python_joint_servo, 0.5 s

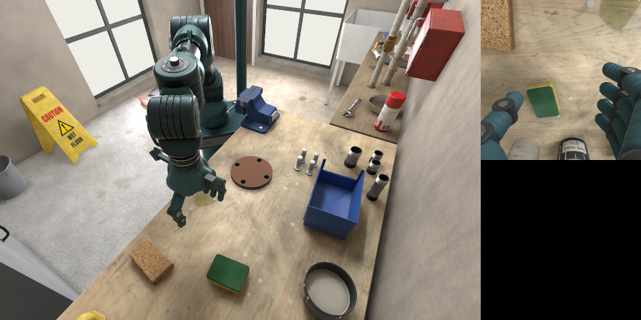R joints 11 40 57 1 80 -145, 699 -136 171, 3 -1 -100, -69 73 -3, 86, tips 0 -53 144, 35 51 147, 12 51 147, -12 51 147, -35 51 147. Camera 1040 -107 650, -68 17 -71, 25 97 -1
arm.servo_j([0.195, 0.703, 1.003, 0.010, 1.401, -2.533])
arm.gripper.move(0.086)
arm.move_thumb(0.000, -0.053, 0.144)
arm.move_index(0.035, 0.051, 0.147)
arm.move_middle(0.012, 0.051, 0.147)
arm.move_ring(-0.012, 0.051, 0.147)
arm.move_little(-0.035, 0.051, 0.147)

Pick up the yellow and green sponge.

arm.servo_j([0.131, 1.004, 0.525, 0.058, 1.554, -2.656])
arm.move_thumb(0.000, -0.054, 0.144)
